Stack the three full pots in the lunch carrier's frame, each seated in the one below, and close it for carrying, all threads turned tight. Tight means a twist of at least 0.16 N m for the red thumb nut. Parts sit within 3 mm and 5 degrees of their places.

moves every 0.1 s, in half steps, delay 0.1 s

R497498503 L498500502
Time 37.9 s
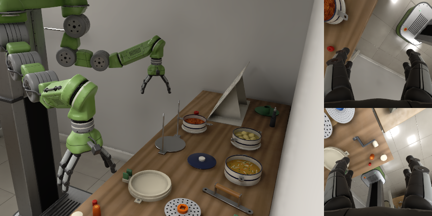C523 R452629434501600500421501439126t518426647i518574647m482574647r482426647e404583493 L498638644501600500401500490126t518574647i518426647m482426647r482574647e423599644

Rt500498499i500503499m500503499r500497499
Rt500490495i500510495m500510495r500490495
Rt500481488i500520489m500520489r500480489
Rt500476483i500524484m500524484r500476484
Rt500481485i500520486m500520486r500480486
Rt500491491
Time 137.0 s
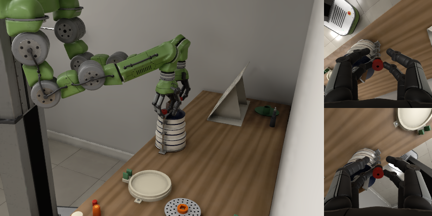C523 R510628545500600499414500449037t518474647i518526647m482518645r482482646e438582525 L525628592500600500586500551037t519527646i518474646m482481645r482519646e452590602

R498500500 L498500500
R496502499 L498502500
R496504499 L498504500500502500500
R496506499500504498500 L500504500500506500500e502498500
R492504498500530498500 L502504502500530498500
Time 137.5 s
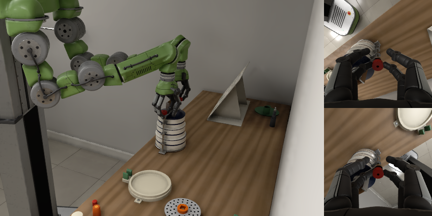C523 R510629544500600499414500449037t518474647i518526647m482518646r482482646e437583524 L525629592500600500587500550037t519527646i518474646m482481645r482519646e452590602

R486502497500568500500 L507500504500566498500
R482502498502596500500 L514500503500596500500
R480502500500606500500 L516500501500606500500
R479502502500608500500 L515500499500606500500
R480502506500608500500 L513500495500606498500
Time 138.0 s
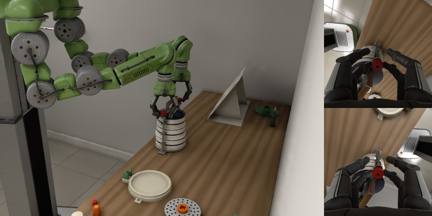C523 R507629544501600500401501517037t518474647i518526647m482518645r482481646e435589524 L528629593500600500599500483037t519527646i518474646m482481645r482518645e454585603

R484502509500606500500e495506503 L512500492500606498500e505492497
R483500511502606502500 L510500490500606498500
R487500514502608502500 L509500488500608500500
R488502516500608500500 L507500485500608500500e510484494
R491502512500584500500 L504500489500584500500e508494493
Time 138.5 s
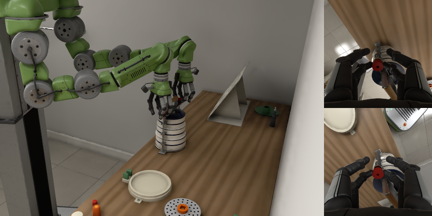C523 R504629547500600500458500591037t518474647i518526647m482518645r482481646e434593525 L531629590500600500542500409037t519527646i518474646m482481645r482518645e456580601

R495500505500542500500 L501500496500542498500e505500497
R498500502 L500500500500512498500
hold
hold
Rm500492498r500508498 Lm500508498r500492498
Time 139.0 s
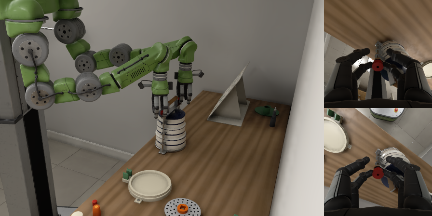C523 R503629548501600500485500599037t518474647i518526647m482518645r482481646e434594526 L532629589500600500514500401037t519527646i518474646m482481645r482519646e456580601

Rm500499500r500501500 Lm500501500r500499500
Rt500499500i500501500m500501500r500499500 Lt500501500i500499500m500499500r500501500
Rt500501500i500499500 Lt500502500i500498500m500498500r500501500
Rt500501500i500498500 Lt500503500i500497500m500498500r500502500
Rt500501500 Lt500504500i500496500m500497500r500502500
R496498499500500500500 Lt500504500i500495500m500491500r500510500
Rr500501500 Lt500502500i500497500m500491501
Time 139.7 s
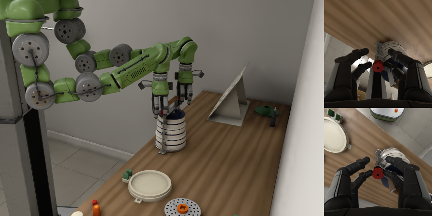C523 R503629548500600500484500599034t518475647i518525646m482520646r482479646e434594526 L532629589500600500515500401045t519531646i518470647m482476645r482523646e456581601

Rm500499500 Lm500492501
Rr500502500 L496498499r500504501
R498490500 L496490499
R500474500m500498499r500502499 L494474499e506496499
R500468500e508484502 L494468499e506494499
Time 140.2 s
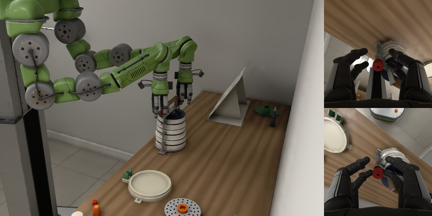C523 R503627548500600500484500599034t518475647i518525646m482520646r482480646e434592526 L532627589500600500515500401047t519532646i518468647m482469646r482532647e456580601

R498476500r500502499 L496478499
Rm500504501r500496500 L496490501
R498496500m500506501r500495501
Rr500495501 L498498500
Rm500504501r500497501
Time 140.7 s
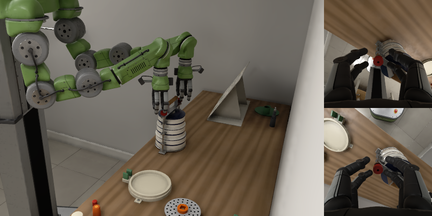C523 R503624548500600500484500599034t518475647i518525646m482523646r482477646e434590526 L531624589500600500515500401047t519532646i518468647m482469646r482532647e456579601

hold
R499498496500478500500t500506500i500495500m500497501r500504500 L495498503500478500500t500495500i500505500m500505500r500494500
R500498490500438500500m500496500 L492498509500438500500t500489500i500511500m500511500r500488500
R505498487500408500500t500506500i500495500m500495500r500505500 L491500512500408500500t500488500i500512500m500511500r500488500
R507498485500398500500t500506500i500495500m500495500r500505500 L489500512500398500500t500489500i500512500m500511500r500488500
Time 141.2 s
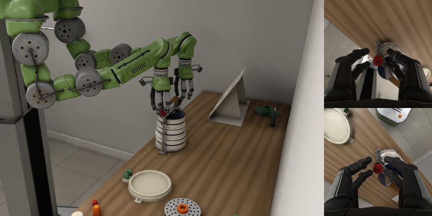C523 R504624546500600500449500586024t518480647i518520646m482521647r482480646e434588525 L531624590500600500550500414030t519522646i518477647m482477646r482523647e456581601

R509498488500398500500i500495500m500495500r500504500 L487500512500396500500t500496499i500506499m500506499r500493498
R510498490500396500500t500503499i500496499m500496499r500504499 L484498509500396500500t500487495i500520493m500520493r500479492
R512498492500396500500t500511496i500485495m500485495r500515495 L482498506500396500500t500498500i500502500m500503500r500498500
R511500494500396500500t501500500i500499500m500498500r500501500e512492501 L481500504500396500500t500493498i500511496m500510497r500490497
R513498499500398498500t500498501m500501501e514496503 L482498500500396500500t500505503i500493504m500493504r500508504
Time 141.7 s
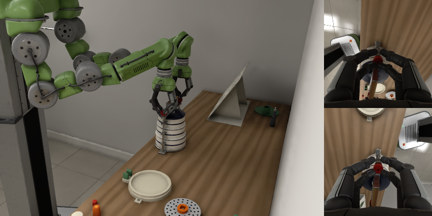C523 R507624544500600500401500511003t518490645i518509644m482510644r482491644e436583524 L527624593501600500599499489007t519512645i518490644m482490644r482509644e454588602

R512498501500398498500 L482498496500398500500t500503502i500495502
R513498505500396500500 L485498495500398500500i500493503
R511504506498396500500t500499500 L483506492500398502500
R503508505500444498500 L489508494500444502500m500499500
R493508496500528498500 L500510500500528502500
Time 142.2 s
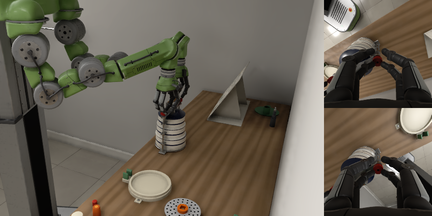C523 R511625545500600499424500435014t518485647i518515646m482515646r482485646e438579525 L524625592501600500576500565015t519515647i518485647m482486646r482515647e452591602

R485510493500592500500 L511512506500592500500m500497501
R483508492500616500500m500502501 L515510505500616500500
R482508498500620500500 L518510502502620500500m500496502
R481508502500620500500m500503502r500501500 L516510499502620500500
R480508506500620500500 L517510498502620500500m500495503
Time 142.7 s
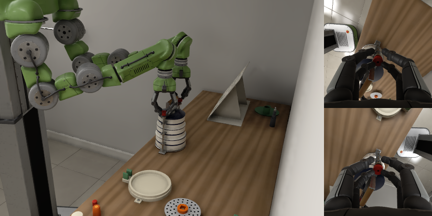C523 R507625544501600500402501521015t518484647i518515646m482514645r482484646e436586524 L528625592500600499598500479015t519515647i518485647m482487645r482516647e455585602

R482508508500620500500e491516502 L515510495502620500500e505458497
R485508513500620502500m500503503e495510505 L514510491500620500500m500494504e505472495
R488508516500622502500m500504503e497508505 L511510488500620498500e506494493
R492506519500622502500e500508508 L507508487500620498500m500494503e506508491
R496502518500620502500 L505504485500620498500e504498493
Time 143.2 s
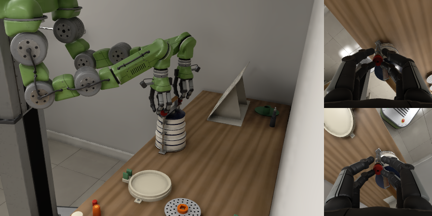C523 R503625547501600500460500592015t518484647i518515646m482513646r482485646e434589525 L530625590500600500540500408015t519515647i518485647m482487646r482516647e456579601

R498500510500570502500m500506503 L504502491m500492503e501498496
R501496496500482500500 L501498504500482498500e502508502
R501496488500414500500 L497498516500414500500
R501494484498388500500m500499499 L492498519500388500500
R503496486498384500500m500497498 L486498517500384498500m500502499
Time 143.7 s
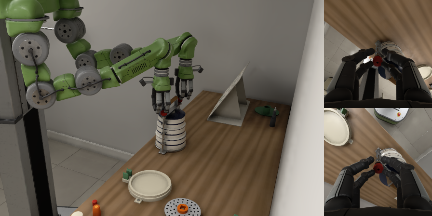C523 R504625546500600500452500588015t518484647i518515646m482519649r482484646e434586525 L531625590499600500548500412015t519515647i518485647m482480649r482515647e457581601

R507498487500384500500e507484495 L483496513500384498500m500504498
R510498490500382500500e513492497 L482498508500382500500m500505498
R514498493500382500500 L482498506500384500500
R517498496500384500500 L481500502500384500500
R516498499500384500500 L482500498500384500500
